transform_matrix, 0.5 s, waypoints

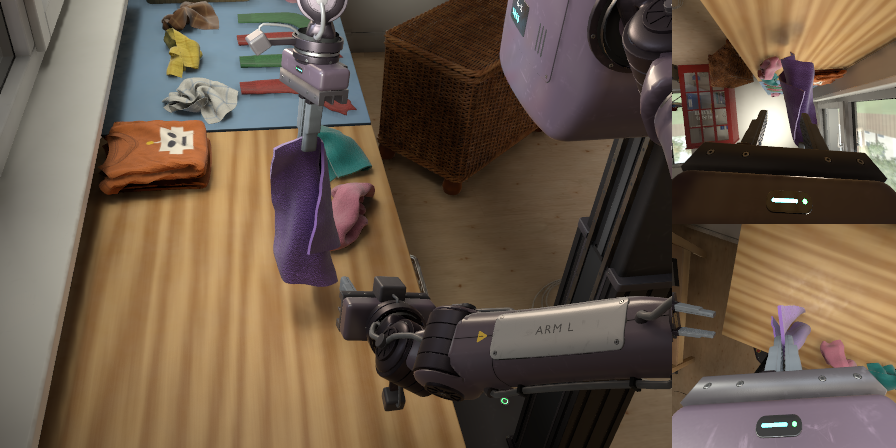R 406 -71 1110, 12 21 -97, 40 -91 -15, 3. L 347 129 1007, 7 -92 -39, 99 1 16, 47. Base. Camera 502 819 1717, -12 -75 -65, -99 14 3
right matrix: 0.909 0.397 0.122 0.406 0.368 -0.906 0.210 -0.071 0.194 -0.146 -0.970 1.110; gripper: 0.003
left matrix: 0.141 0.987 0.071 0.347 0.401 0.009 -0.916 0.129 -0.905 0.158 -0.394 1.007; gripper: 0.047
base: 0.000 0.000 0.000

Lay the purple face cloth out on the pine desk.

right matrix: 0.726 0.681 0.097 0.405 0.660 -0.730 0.177 -0.071 0.191 -0.065 -0.979 1.106; gripper: 0.001
left matrix: 0.056 0.998 0.027 0.349 0.385 0.003 -0.923 0.107 -0.921 0.062 -0.384 1.006; gripper: 0.044
